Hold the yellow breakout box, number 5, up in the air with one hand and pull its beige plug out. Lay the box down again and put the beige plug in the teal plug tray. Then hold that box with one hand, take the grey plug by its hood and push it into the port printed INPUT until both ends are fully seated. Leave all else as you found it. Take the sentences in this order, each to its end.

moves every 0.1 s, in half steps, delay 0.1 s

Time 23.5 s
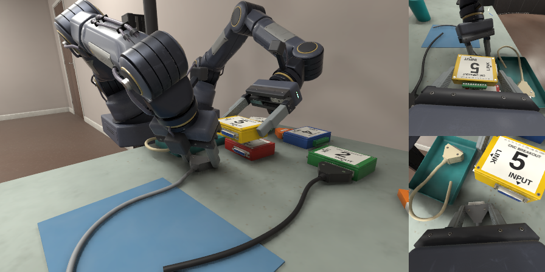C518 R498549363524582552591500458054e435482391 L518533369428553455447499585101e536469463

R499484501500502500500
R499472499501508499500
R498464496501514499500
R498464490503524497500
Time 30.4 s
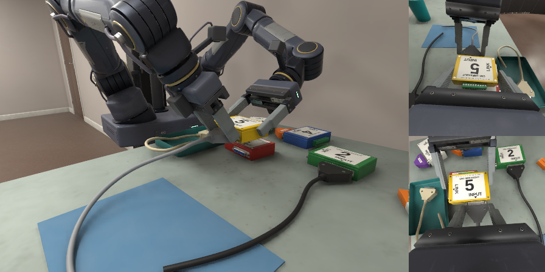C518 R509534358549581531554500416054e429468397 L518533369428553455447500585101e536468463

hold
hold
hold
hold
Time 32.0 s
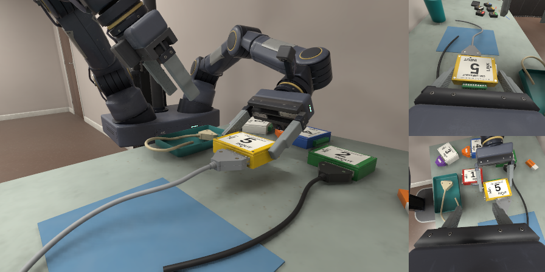C518 R490513354549581531554500416072e419459402 L518539345434553447437499577101e531492450

L502546474497490500500
L503532491
L500518500
L500506503
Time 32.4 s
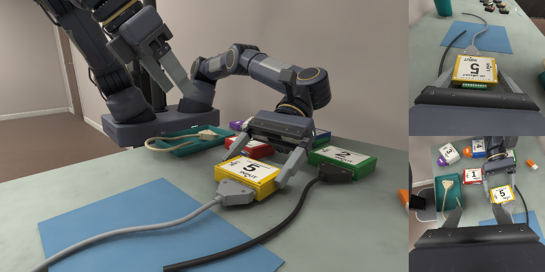C518 R489512354549581531554500416072e418459403 L518547341436552443433500575101e530500448

L499502504500500500510
hold
hold
hold
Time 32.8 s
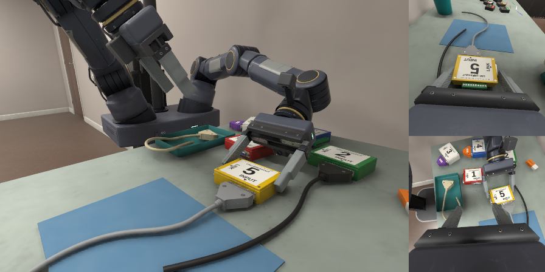C518 R489512354549581531554500416072e418459402 L518548341436553444433500575104e530501448

hold
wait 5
L502498504
hold
hold
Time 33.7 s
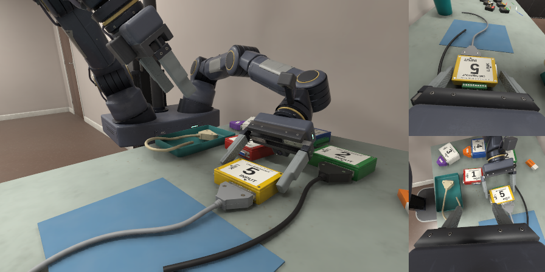C518 R489512354549581531554500416072e418459402 L518547341436552444433500575110e530501448

hold
L500494506
L503486508
L509468514
L515452525
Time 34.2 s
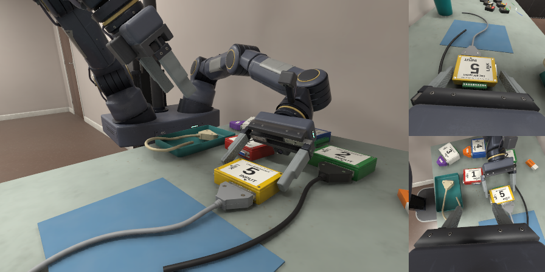C518 R489512354549581531554500416072e418459402 L518546342436552444433500575110e531500448

L520442543
R500498503 L522440559
L524440571e513404545
L523446573
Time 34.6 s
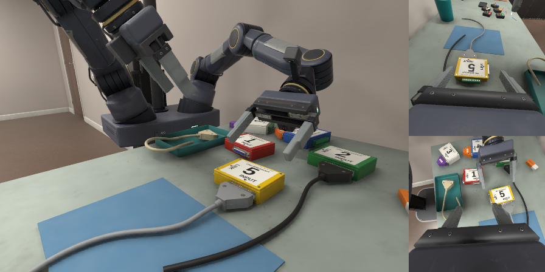C518 R489512354549581531554500416072e418459402 L522535350437552443433500574110e534482454

L519460559
L513474539
L505488521
hold
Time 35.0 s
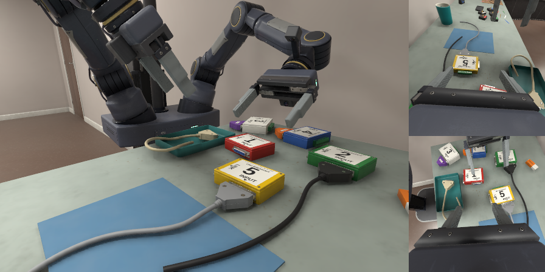C518 R489512354549581531554500416072e418459402 L526527362436552443433500574110e536468463

hold
hold
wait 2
L500498500
hold
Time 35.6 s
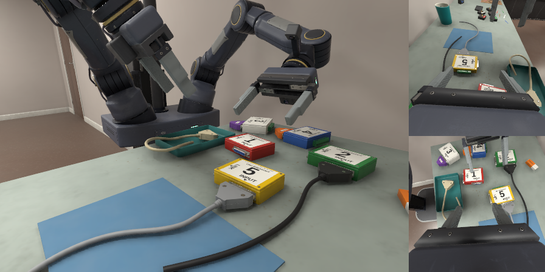C518 R489512354549581531554500416072e418459402 L526526362436552444433500575110e536467464

hold
hold
hold
hold
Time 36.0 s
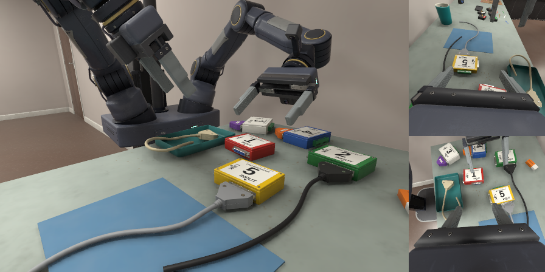C518 R489512354549581531554500416072e418459402 L526526362436552444433500575110e536467464

hold
hold
hold
hold
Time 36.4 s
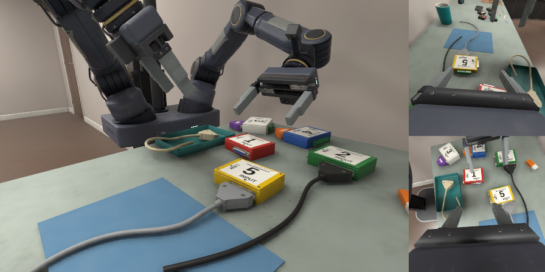C518 R489512354549581531554500416072e418459402 L526526362436552444433500575110e536467464

done
